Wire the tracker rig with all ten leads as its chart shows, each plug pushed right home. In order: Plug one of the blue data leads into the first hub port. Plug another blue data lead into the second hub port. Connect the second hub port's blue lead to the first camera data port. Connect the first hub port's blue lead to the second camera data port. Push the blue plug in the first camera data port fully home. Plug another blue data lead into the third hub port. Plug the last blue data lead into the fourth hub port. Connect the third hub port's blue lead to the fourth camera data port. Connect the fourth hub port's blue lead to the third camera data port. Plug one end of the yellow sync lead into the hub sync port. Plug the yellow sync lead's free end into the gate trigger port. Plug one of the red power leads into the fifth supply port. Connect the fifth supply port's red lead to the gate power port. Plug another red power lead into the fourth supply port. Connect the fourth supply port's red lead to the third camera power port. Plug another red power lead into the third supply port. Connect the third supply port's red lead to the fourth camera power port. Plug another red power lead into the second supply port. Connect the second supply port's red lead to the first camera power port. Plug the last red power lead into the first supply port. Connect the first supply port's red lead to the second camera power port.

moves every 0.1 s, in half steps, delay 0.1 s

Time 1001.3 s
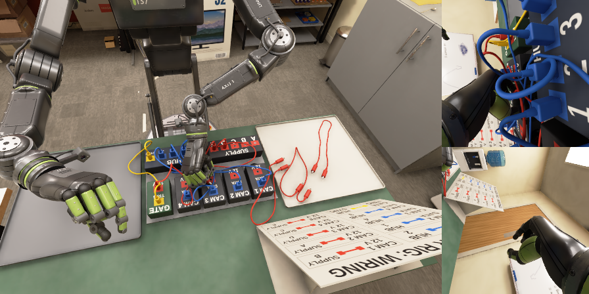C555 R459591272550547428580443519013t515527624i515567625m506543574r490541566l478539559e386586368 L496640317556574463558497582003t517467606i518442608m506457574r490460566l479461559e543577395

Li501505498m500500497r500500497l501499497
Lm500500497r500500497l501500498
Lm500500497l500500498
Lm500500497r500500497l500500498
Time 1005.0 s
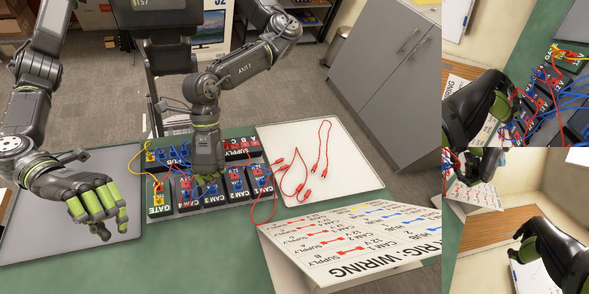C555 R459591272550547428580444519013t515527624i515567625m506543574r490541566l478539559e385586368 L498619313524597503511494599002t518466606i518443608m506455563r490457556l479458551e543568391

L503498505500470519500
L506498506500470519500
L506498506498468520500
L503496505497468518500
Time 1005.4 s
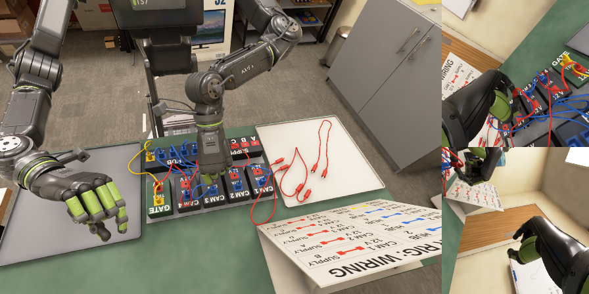C555 R459591272550547428580444519013t515527624i515567625m506543574r490541566l478539559e386586369 L498619314508599507488494599002t518466606i518443608m506455563r490457556l479458551e544570392

L504498507496468517500
L504498507494468518500
L504498507493470519500
L503500508492470517500
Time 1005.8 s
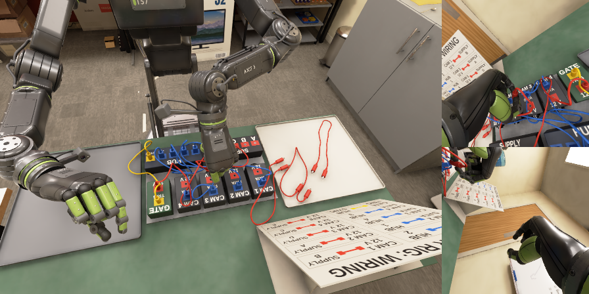C555 R459591272550547428580444519013t515527624i515567625m506543574r490541566l478539559e386586369 L498619315491600503462493592002t518466606i518443608m506455563r490457556l479458551e545574395

L503498508492468517500e505512509
L503498508491468515500
L504498507489470516500
L503498508488470515500
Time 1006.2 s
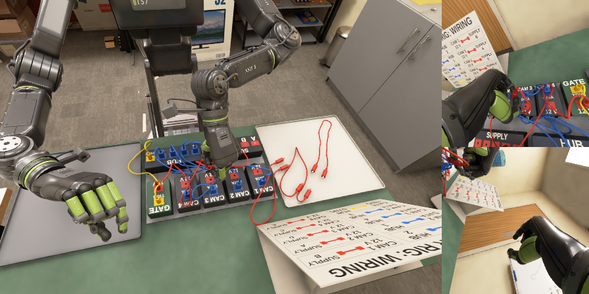C555 R459591272550547428580444519013t515527624i515567625m506543574r490541566l478539559e386586368 L498619315479597492442494581002t518466606i518443608m506455563r490457556l479458551e547577398

L502500511488468515500
L499500510487468513500
L501500509486470511500
L501504509486470511500
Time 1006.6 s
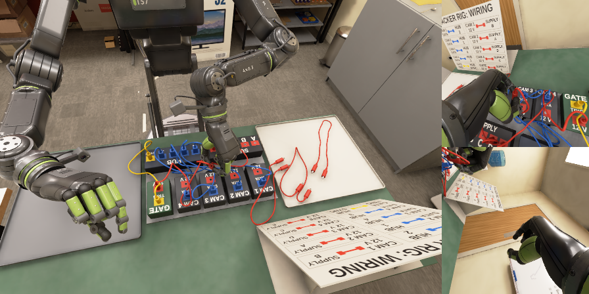C555 R459591272550547428580444519013t515527624i515567625m506543574r490541566l478539559e386586368 L499619316472593477425494566002t518466606i518443608m506455563r490457556l479458551e547582400

L501514509484468512500
L498524508483468511500e487528510
L498530508482470509500e485528509
L498534508483470506500
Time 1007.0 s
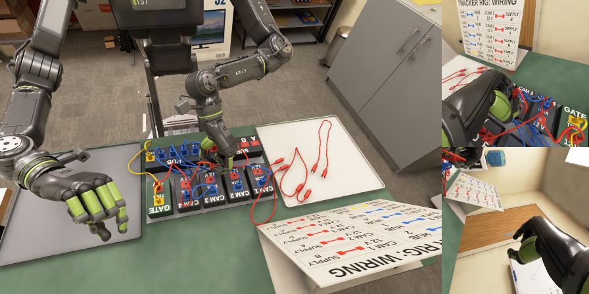C555 R459591272550547428580444519013t515527624i515567625m506543574r490541566l478539559e386586368 L498623317472587459412494547002t518466606i518443608m506455563r490457556l479458551e544588403

L499536510483470506500
L498534508483470506500
L499524506486476504500
L499514506491486501500
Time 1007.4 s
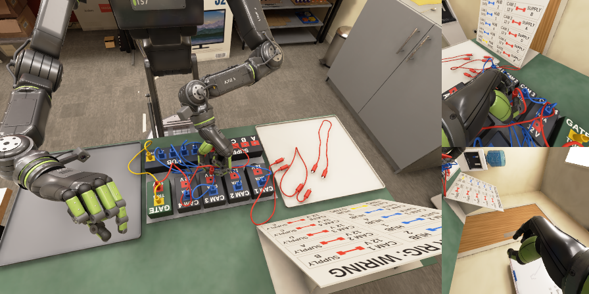C555 R459591272550547428580444519013t515527624i515567625m506543574r490541566l478539559e386586368 L498629318478580444405494529002t518466606i518443608m506455563r490457556l479458551e540594405

L500506504496494500500
L499500503498498501500
hold
hold
